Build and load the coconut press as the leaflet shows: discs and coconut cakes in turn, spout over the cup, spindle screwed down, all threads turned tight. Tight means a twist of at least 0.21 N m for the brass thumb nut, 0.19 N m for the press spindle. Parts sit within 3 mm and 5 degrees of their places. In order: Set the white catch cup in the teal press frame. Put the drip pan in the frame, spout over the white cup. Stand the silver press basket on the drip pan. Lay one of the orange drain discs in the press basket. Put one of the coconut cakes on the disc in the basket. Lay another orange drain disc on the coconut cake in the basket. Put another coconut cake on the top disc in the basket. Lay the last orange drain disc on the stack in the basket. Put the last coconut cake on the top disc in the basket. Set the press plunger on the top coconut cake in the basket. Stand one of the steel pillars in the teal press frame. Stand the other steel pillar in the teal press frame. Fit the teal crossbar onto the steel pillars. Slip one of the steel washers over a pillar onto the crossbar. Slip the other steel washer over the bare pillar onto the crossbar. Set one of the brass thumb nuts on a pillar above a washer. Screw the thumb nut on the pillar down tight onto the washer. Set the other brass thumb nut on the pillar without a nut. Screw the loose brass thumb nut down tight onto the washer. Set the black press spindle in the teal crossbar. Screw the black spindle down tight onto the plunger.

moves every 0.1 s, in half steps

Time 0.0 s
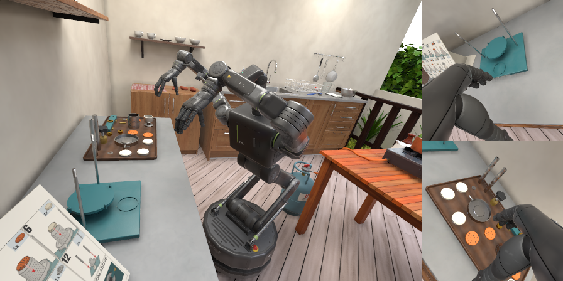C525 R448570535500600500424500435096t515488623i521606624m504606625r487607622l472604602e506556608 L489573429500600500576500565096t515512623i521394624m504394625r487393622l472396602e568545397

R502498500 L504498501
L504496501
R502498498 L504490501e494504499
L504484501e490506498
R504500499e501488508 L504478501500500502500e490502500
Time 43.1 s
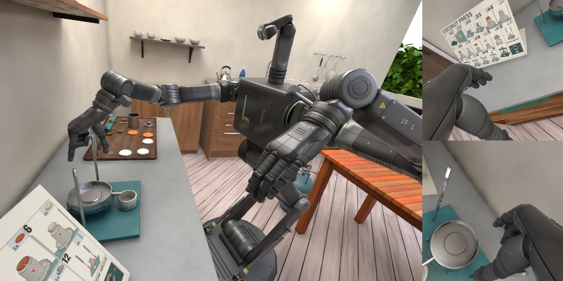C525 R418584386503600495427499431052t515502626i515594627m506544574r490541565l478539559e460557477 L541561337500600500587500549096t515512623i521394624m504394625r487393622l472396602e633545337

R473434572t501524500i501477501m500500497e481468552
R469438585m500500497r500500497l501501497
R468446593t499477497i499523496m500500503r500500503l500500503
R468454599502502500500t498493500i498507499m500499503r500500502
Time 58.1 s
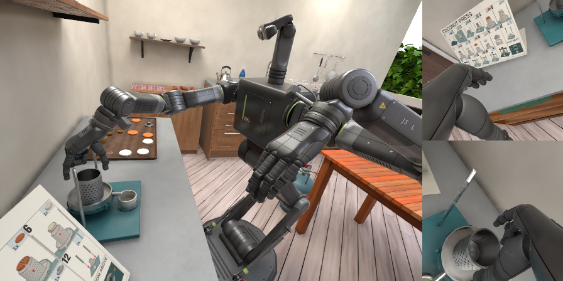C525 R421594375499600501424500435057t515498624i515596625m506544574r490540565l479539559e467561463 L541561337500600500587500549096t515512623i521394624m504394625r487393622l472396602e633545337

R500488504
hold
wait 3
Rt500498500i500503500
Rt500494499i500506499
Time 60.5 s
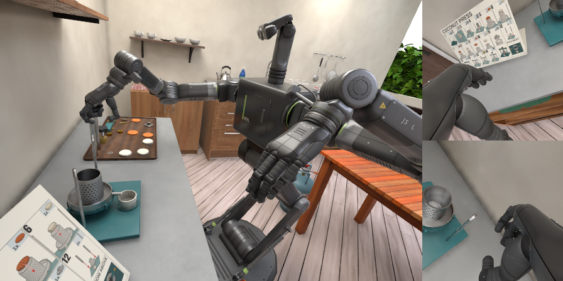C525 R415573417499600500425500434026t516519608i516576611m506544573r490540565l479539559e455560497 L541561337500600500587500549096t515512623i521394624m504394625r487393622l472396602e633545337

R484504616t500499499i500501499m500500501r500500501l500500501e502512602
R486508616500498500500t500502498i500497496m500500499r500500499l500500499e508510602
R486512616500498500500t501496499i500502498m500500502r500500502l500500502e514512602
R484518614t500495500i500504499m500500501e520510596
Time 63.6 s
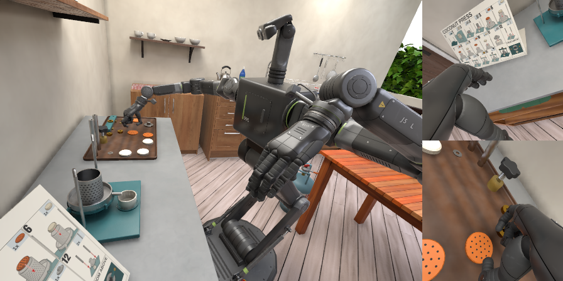C525 R399624528500600500430499429030t516516607i516578608m506543574r490541566l478539560e487560568 L541561337500600500587500549096t515512623i521394624m504394625r487393622l472396602e633545337

hold
hold
R500512498t499496504i499505506
R500528498e498508496
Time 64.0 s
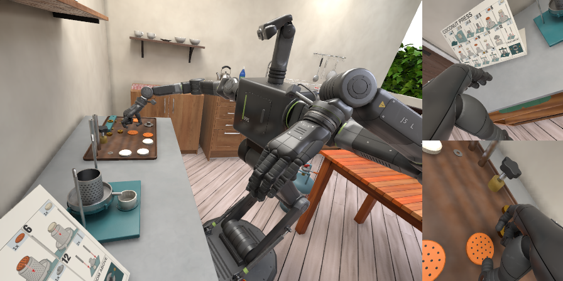C525 R399626528500600500430499429033t515514609i516581611m506543574r490541566l478539560e486560568 L541561337500600500587500549096t515512623i521394624m504394625r487393622l472396602e633545337

R500538498i499503504e496510494
R498534498t500498502
R500526498
R502516500
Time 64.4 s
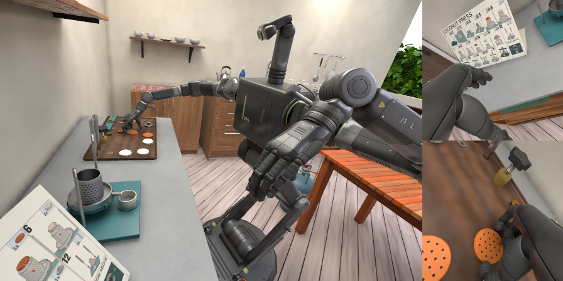C525 R399632528500600500430500429037t515511612i515582613m506543574r490541566l478539560e485563567 L541561337500600500587500549096t515512623i521394624m504394625r487393622l472396602e633545337

R500506500
hold
R500500498
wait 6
Rt501506494i501495494
hold
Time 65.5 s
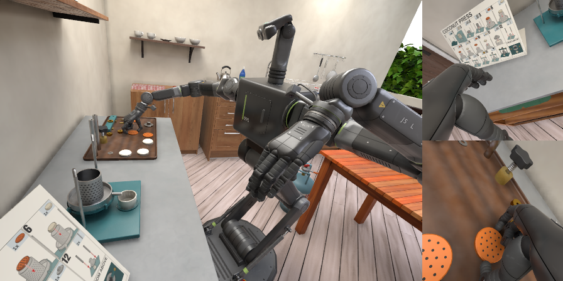C525 R399633528500600500430500429035t515512611i515581612m506543574r490541566l478539560e485563567 L541561337500600500587500549096t515512623i521394624m504394625r487393622l472396602e633545337

Rt500501499i500500501
Rt499502503i500496503m500500499r500500499l500500499
Rm500500497r500500497l501500497
Rt500504499i501495497
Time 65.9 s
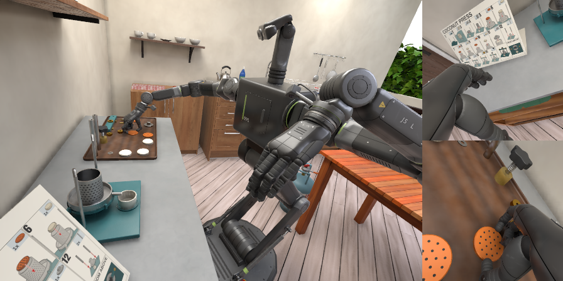C525 R399633527499600499430499429031t515515611i515579612m506543573r490541565l479539559e485563567 L541561337500600500587500549096t515512623i521394624m504394625r487393622l472396602e633545337

Rt501504497
Rm500500499r500500499
Rt500505498m500500499l500501499
R500498498t500506499i500495499m500500498r500501499
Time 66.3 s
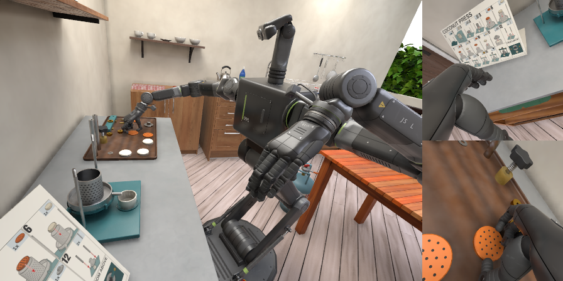C525 R399633528500600500430499429031t516515609i516579609m506543571r490540563l479539557e485563567 L541561337500600500587500549096t515512623i521394624m504394625r487393622l472396602e633545337

Rr500501499l501498498
Ri501494499l501498498
hold
hold
hold
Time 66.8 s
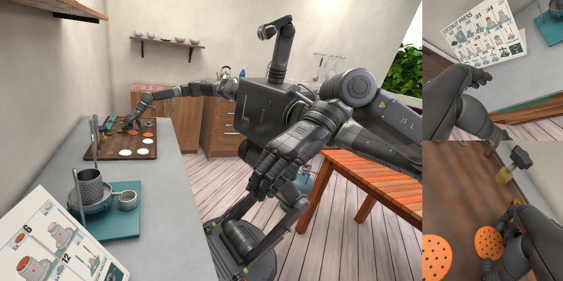C525 R399633527500600500430499429031t515515609i516579610m506543569r490541562l480538555e486563567 L541561337500600500587500549096t515512623i521394624m504394625r487393622l472396602e633545337

hold
hold
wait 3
R500488500
R500478498
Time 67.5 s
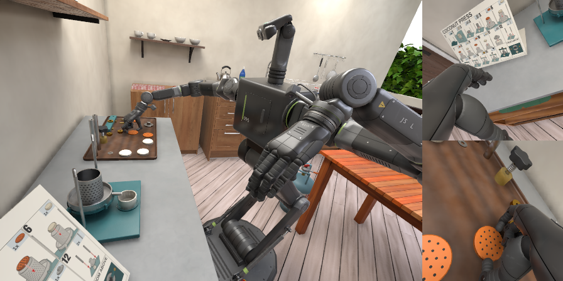C525 R399632528500600500430499429031t515515609i516579610m506543569r490541562l480538555e486563567 L541561337500600500587500549096t515512623i521394624m504394625r487393622l472396602e633545337

R500470490
R502468482
R503464466
R507462452500498500500
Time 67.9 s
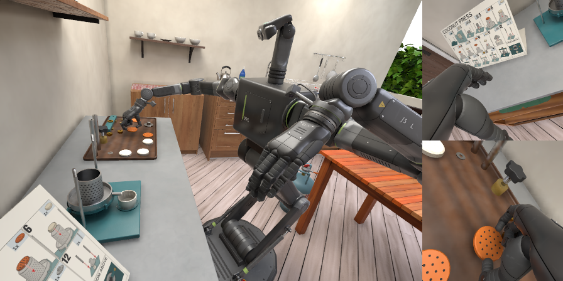C525 R400625522500600500430499428031t515515609i516579610m506543569r490541562l480538555e486561568 L541561337500600500587500549096t515512623i521394624m504394625r487393622l472396602e633545337

R509456436
R511452424500498500500
R510446414
R512444408500496500500
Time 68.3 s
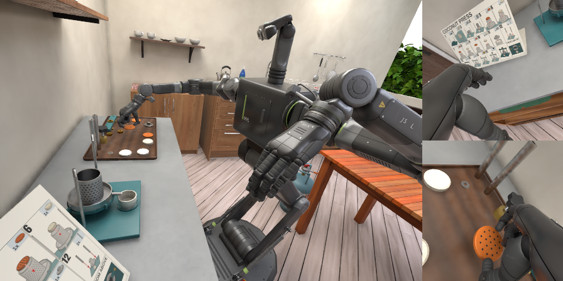C525 R402614506499600500431499427031t515515609i516579610m506543569r490541562l480538555e484561566 L541561337500600500587500549096t515512623i521394624m504394625r487393622l472396602e633545337

R512442404
R512444402
R512444402498496500500
R512446404
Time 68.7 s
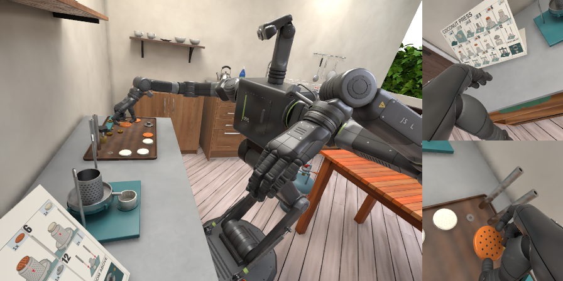C525 R405603486499600499433499426031t515515609i516579610m506543569r490541562l480538555e477565559 L541561337500600500587500549096t515512623i521394624m504394625r487393622l472396602e633545337

R512446402500496500500e457510445
R514448404
R514448402500496500500
R514452404
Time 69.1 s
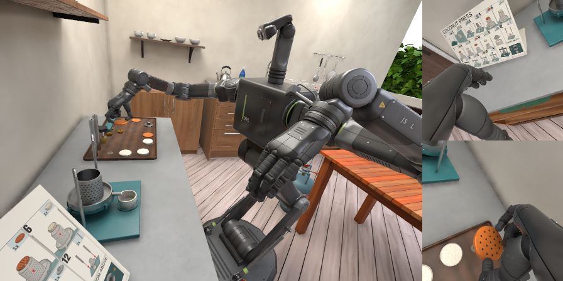C525 R408592465499600499435499424031t515515609i516579610m506543569r490541562l480538555e468567546 L541561337500600500587500549096t515512623i521394624m504394625r487393622l472396602e633545337

R512452402500496500500
R512452402500496500500
R514452400500496500500
R516454400
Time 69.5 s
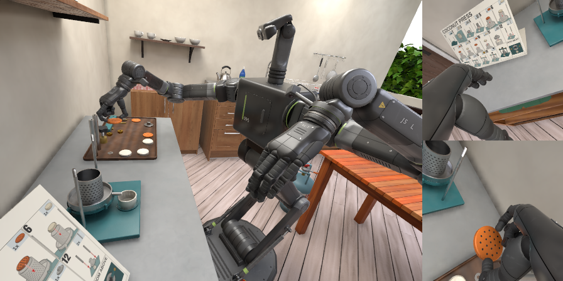C525 R410582444500600500437500422031t515515609i516579610m506543569r490541562l480538555e460566529 L541561337500600500587500549096t515512623i521394624m504394625r487393622l472396602e633545337

R514456400500498500500
R514460400500496500500
R514462400e484470410
R514464398498496500500e490468410
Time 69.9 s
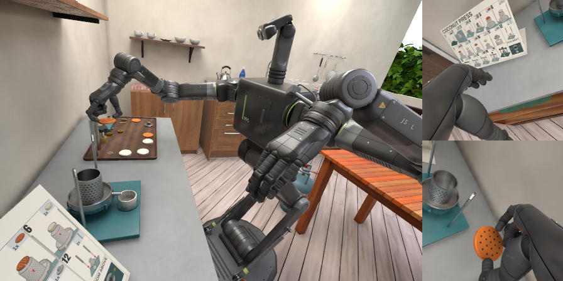C525 R413574422500600500439500421031t515515609i516579610m506543569r490541562l480538555e455561509 L541561337500600500587500549096t515512623i521394624m504394625r487393622l472396602e633545337

R514468396498496502500
R516474396
R516482396500498502500
R516492396500496500500
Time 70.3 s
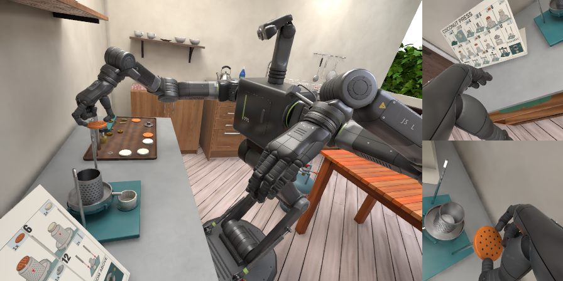C525 R416570403500600500440500420031t515515609i516579610m506543569r490541562l480538555e456555488 L541561337500600500587500549096t515512623i521394624m504394625r487393622l472396602e633545337

R516510396
R514528404498498502500
R511552420498498502500
R507568440498498502500
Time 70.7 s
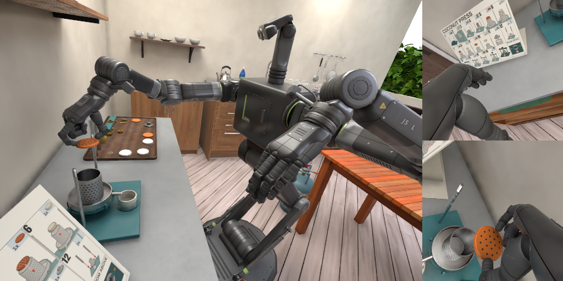C525 R419578380500600500442500418031t515515609i516579610m506543569r490541562l480538555e462553470 L541561337500600500587500549096t515512623i521394624m504394625r487393622l472396602e633545337

R505576462
R504574480498498500500
R502560494
R500546500e502520504
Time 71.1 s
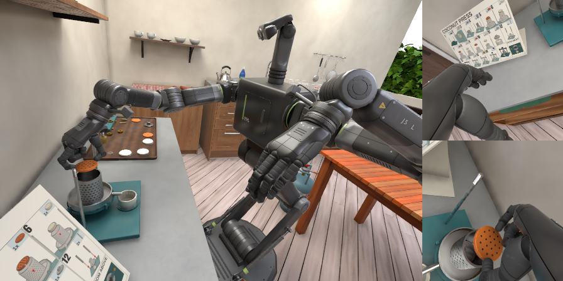C525 R420591375500600500443500418031t515515609i516579610m506543569r490541562l480538555e465560466 L540561337500600500587500549096t515512623i521394624m504394625r487393622l472396602e633545337

R500530502
R500518504
R500508504
hold
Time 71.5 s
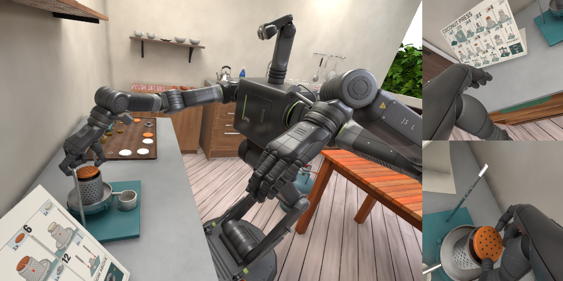C525 R420596375500600499443499418031t515515609i516579610m506543569r490541562l480538555e465562467 L541561337500600500587500549096t515512623i521394624m504394625r487393622l472396602e633545337

hold
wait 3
R502498506
hold
R502498506
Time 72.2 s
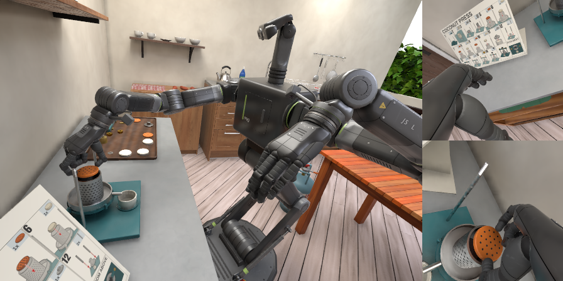C525 R420596376500600499443499418031t515515609i516579610m506543569r490541562l480538555e465562467 L541561337500600500587500549096t515512623i521394624m504394625r487393622l472396602e633545337

hold
hold
hold
R500496502
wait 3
Rt501505500i501495501
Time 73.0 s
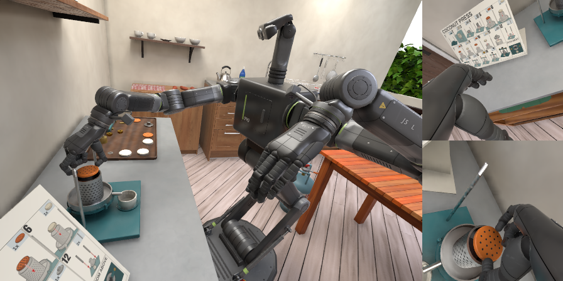C525 R420596376500600499443499418031t515515609i516579610m506543569r490541562l480538555e465562467 L541561337500600500587500549096t515512623i521394624m504394625r487393622l472396602e633545337

Rt503501507i500502509m500500501
Rt501491514i498515514m500500502r500500501l500500501
Rt497478514i498525511m500500504r500500502l500500503
Rt499475507i501518505m500500504
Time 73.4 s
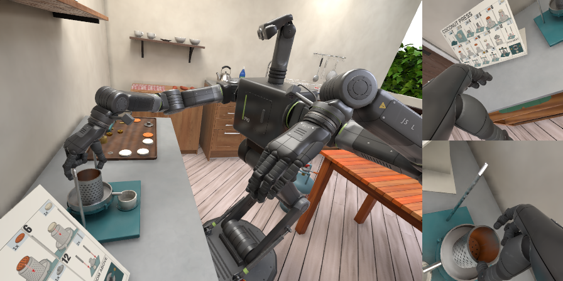C525 R420596376500600499443499418048t516506623i514595624m506543571r490541563l479538556e465562467 L541561337500600500587500549096t515512623i521394624m504394625r487393622l472396602e633545337

Rt500483501r499500502
Rt500493499i501503499l500500501
Rt499497499r500499501
Rr500499501l500501501
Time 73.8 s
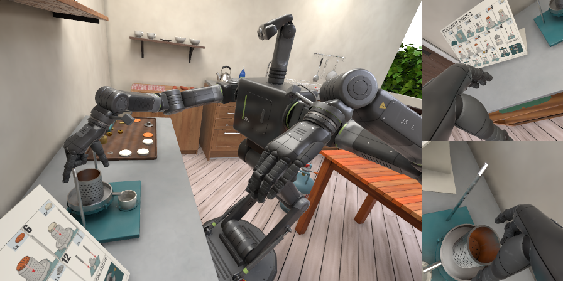C525 R420596376500600499443499418070t515489623i515604624m506543574r490541565l479538558e465562467 L541561337500600500587500549096t515512623i521394624m504394625r487393622l472396602e633545337

hold
Rt500499500r500500501l500501501
Rr500500501
hold
Rl500500501
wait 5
R502482502t500502501i500493502
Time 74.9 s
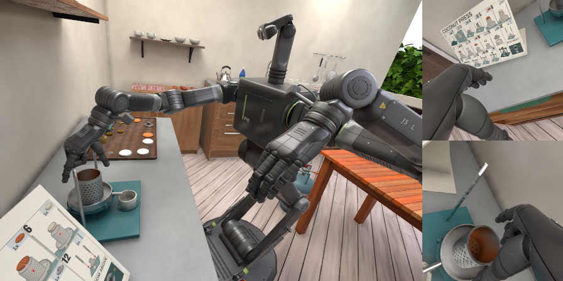C525 R420596376500600499443499418072t515488623i515605624m506543574r490540566l478539560e465562467 L541561337500600500587500549096t515512623i521394624m504394625r487393622l472396602e633545337

R502464504t500507501i500486502
R506438512t500512501i500485501
R512426526t500514501i500495500
R523428552i500497500
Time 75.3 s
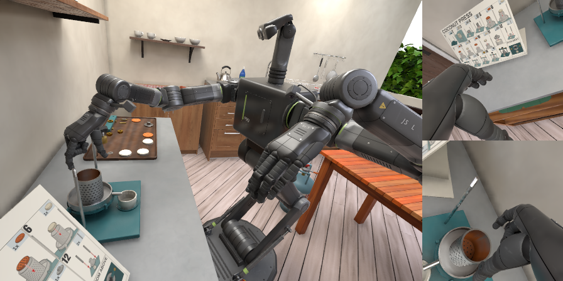C525 R421585378500600499443499418053t515499626i515590625m506543574r490540566l478539560e463558469 L541561337500600500587500549096t515512623i521394624m504394625r487393622l472396602e633545337

R531444577
R534460595t500499498i500499500
R534476603t500503500i500490500m500500499r500500499l501500499e476514596
R532490607t500501500i500499500m500500501r500499500l501500500e482516600
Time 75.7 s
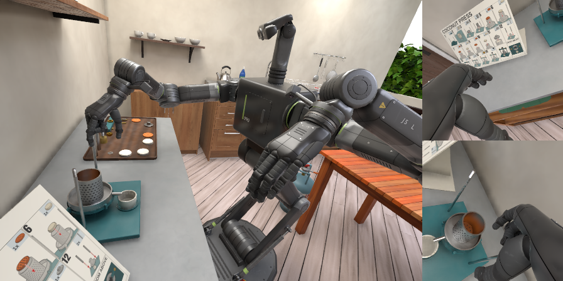C525 R428576396499600499443498418047t515504625i515588626m506543574r490540566l478539560e457560487 L540561337500600500587500549096t515512623i521394624m504394625r487393622l472396602e633545337

R530496609t500507500i500494500m500500499r500500499l500500499e490518600
R526504608t500499500i500504500m500500501r500500501l500500501e496518598
R522508610i500503500
R518512610502498498500
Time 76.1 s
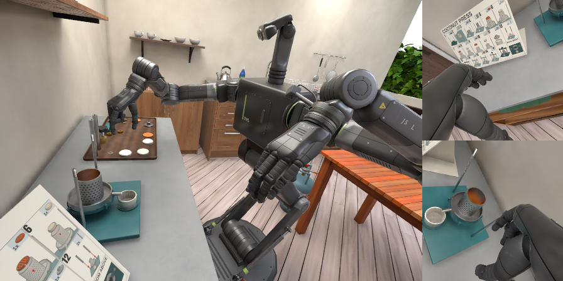C525 R433576415499600499443498418043t515507625i515586626m506543574r490540566l479539560e456564509 L541561337500600500587500549096t515512623i521394624m504394625r487393622l472396602e633545337

R514516610502496498500
R512520610502494498500r500500499l500500499
R508522612500492498500
R506524610500490498500
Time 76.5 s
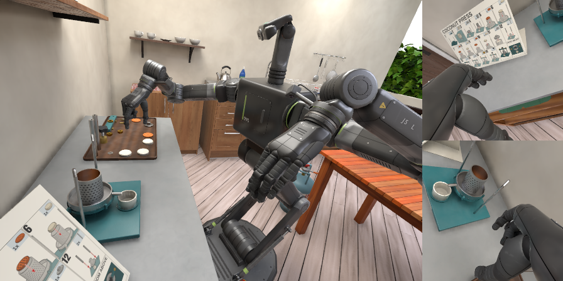C525 R436580441499600499446499416046t515505625i515588626m506543575r490540566l478539559e461567531 L541561337500600500587500549096t515512623i521394624m504394625r487393622l472396602e633545337

R502528610502490498500
R500530608502490500500
R496534604500490500500
R494536602500490498500
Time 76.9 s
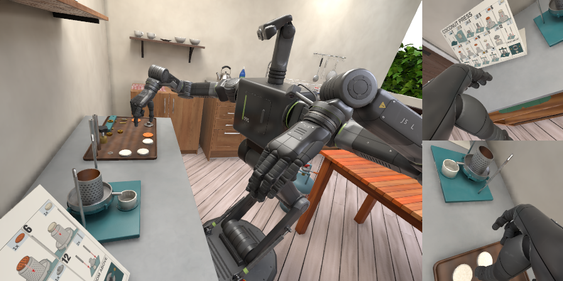C525 R436587464499600499452499412046t515505625i515588626m506543575r490540566l478539559e473564554 L541561337500600500587500549096t515512623i521394624m504394625r487393622l472396602e633545337

R490540600502490498500
R486544596500490500500
R484550594500490500500
R482556590500490500500
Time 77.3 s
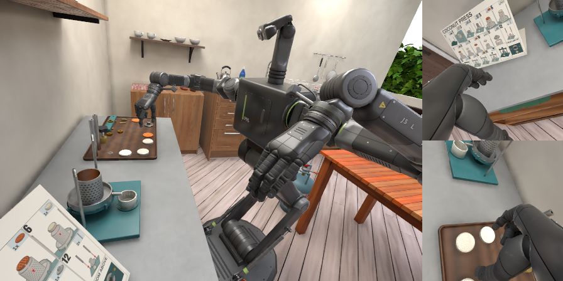C525 R433596484500600500459499409046t515505625i515588626m506543575r490540566l478539559e487553570 L541561337500600500587500549096t515512623i521394624m504394625r487393622l472396602e633545337

R481564584502490500500
R481576572502492500500
R483580556500492500500
R487576536500494500500
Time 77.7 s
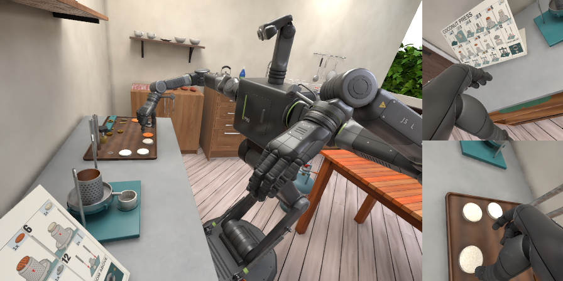C525 R430612500500600500465500406046t515505625i515588626m506543575r490540566l478539559e492547573 L541561337500600500587500549096t515512623i521394624m504394625r487393622l472396602e633545337

R492562516502496500500
R498540504
R500522500
R500508498500500500500
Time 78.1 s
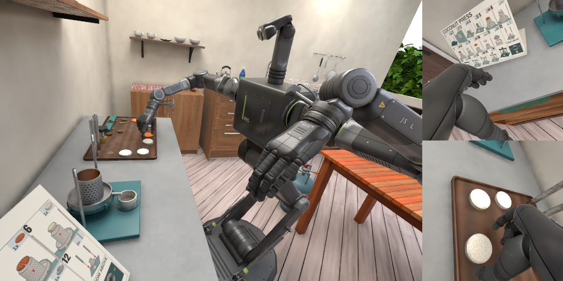C525 R429621502500600500467500406046t515505625i515588626m506543575r490540566l478539559e491550573 L541561337500600500587500549096t515512623i521394624m504394625r487393622l472396602e633545337

R500502498
hold
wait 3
R498500496
R498500494
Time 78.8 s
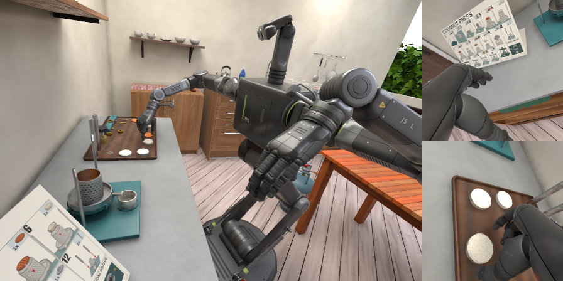C525 R429622502500600500467500406046t515505625i515588626m506543575r490540566l478539559e491550573 L541561337500600500587500549096t515512623i521394624m504394625r487393622l472396602e633545337

hold
hold
hold
R500510500
R500522500
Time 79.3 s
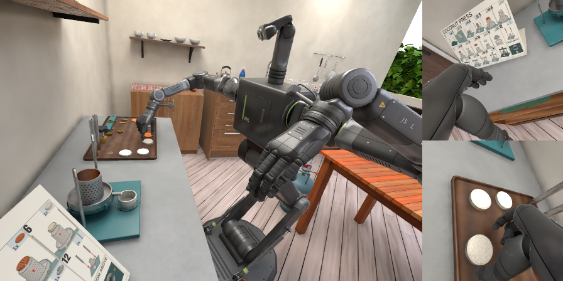C525 R429622502500600500467500406046t515505625i515588626m506543575r490540566l478539559e490551572 L541561337500600500587500549096t515512623i521394624m504394625r487393622l472396602e633545337

R500530500
R500530500
R500522500
R500514500
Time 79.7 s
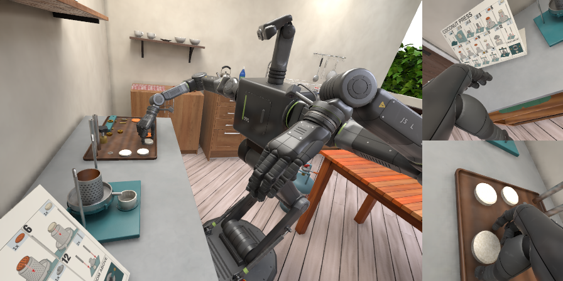C525 R429628502500600500467500406046t515505625i515588626m506543575r490540566l478539559e490553572 L541561337500600500587500549096t515512623i521394624m504394625r487393622l472396602e633545337

hold
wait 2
Rt500503500i500496500
hold
Ri500496500
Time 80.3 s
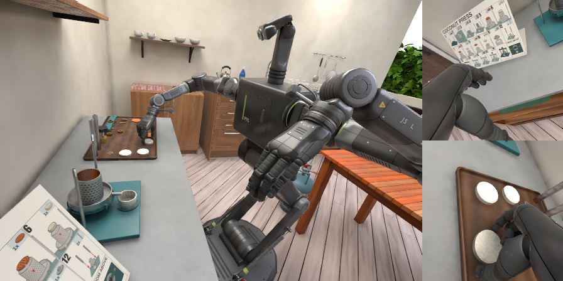C525 R429629502500600500467500406043t515506625i515585626m506543575r490540566l478539559e490554572 L541561337500600500587500549096t515512623i521394624m504394625r487393622l472396602e633545337

Rt500503500i500496500
Ri500496500
Ri500495500
Rt500503500i500495500
Ri500495500
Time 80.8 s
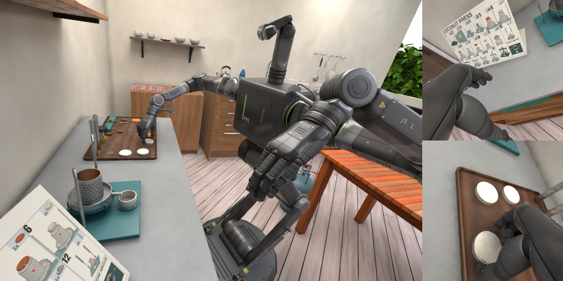C525 R429629502500600500467500406037t515509625i515579626m506543575r490540566l478539559e490554572 L541561337500600500587500549096t515512623i521394624m504394625r487393622l472396602e633545337

Rt500503500i500499500
Rt500501500i500498500m500500499
Rm500500498r500500499l501501499
Ri500497500r500500498
Rt500502500m500500498l500501499
Rl500500499
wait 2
R500490498
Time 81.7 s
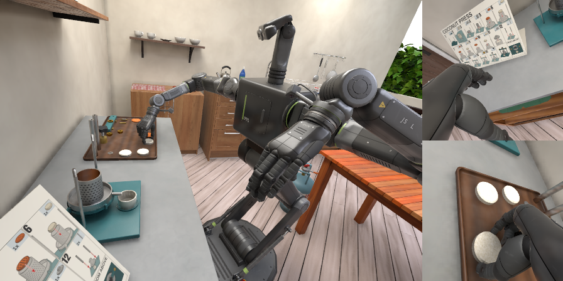C525 R429629502500600500467500406036t515510625i515577626m506543572r490540564l479539558e490554572 L541561337500600500587500549096t515512623i521394624m504394625r487393622l472396602e633545337

R500478498
R500466494t500503500i500497500
R504458486
R509452468500502500500
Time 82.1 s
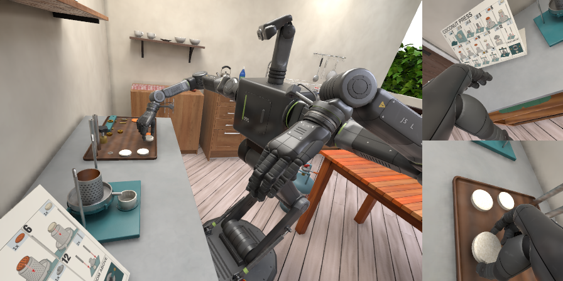C525 R430622500500600500467500406035t515510625i515577626m506543572r490540564l479539558e490552572 L541561337500600500587500549096t515512623i521394624m504394625r487393622l472396602e633545337

R513448450
R517446432500502500500
R517444418500502500500
R516446410500504498500e465540469
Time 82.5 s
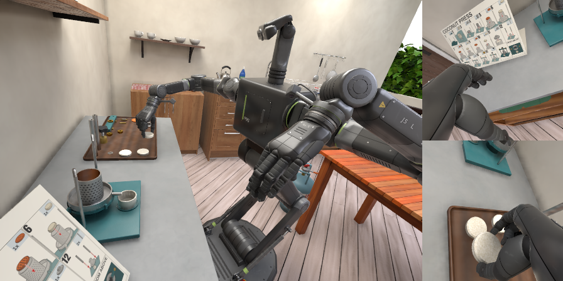C525 R433611485500600500465500406035t515510625i515577626m506543572r490540564l479539558e487555570 L541561337500600500587500549096t515512623i521394624m504394625r487393622l472396602e633545337

R514446406e455542457
R512448402500504500500
R510452400500504500500
R508452398500504500500
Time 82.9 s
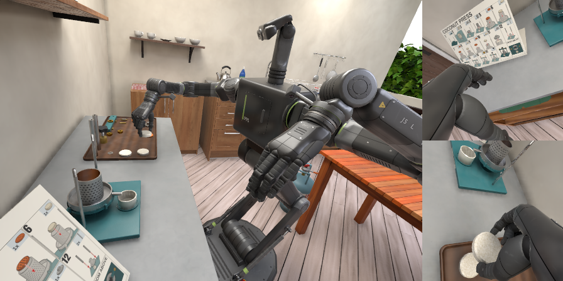C525 R436600464500600500462500407034t515510625i515577626m506543572r490540564l479539558e477565558 L541561337500600500587500549096t515512623i521394624m504394625r487393622l472396602e633545337

R504454400500504500500
R502454398500504500500
R500456400498504500500
R496460398498504502500
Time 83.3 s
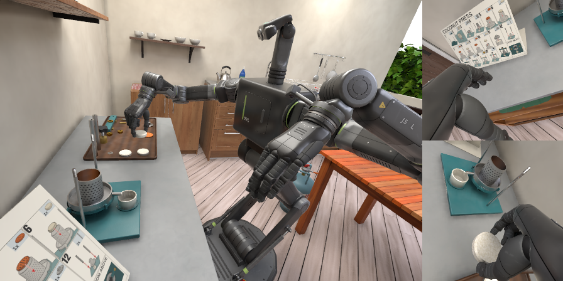C525 R436591443500600500459500409034t515511625i515576626m506543572r490540564l479539558e465570538 L541561337500600500587500549096t515512623i521394624m504394625r487393622l472396602e633545337

R494460398500504502500
R492462398500504500500
R490462398500504500500
R486466398500504500500
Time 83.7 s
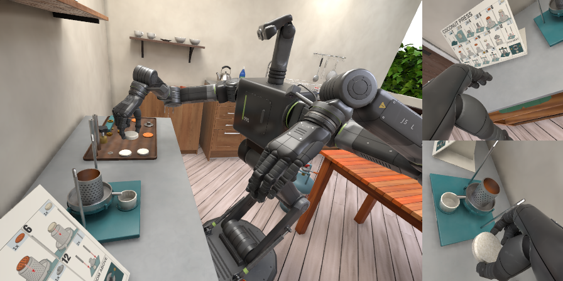C525 R434583421501600500457501410034t515511625i515576626m506543572r490540564l479539558e458568515 L541561337500600500587500549096t515512623i521394624m504394625r487393622l472396602e633545337

R482466398498504502500e486468396
R480472398498504502500
R476476398498504502500
R472482398500504502500
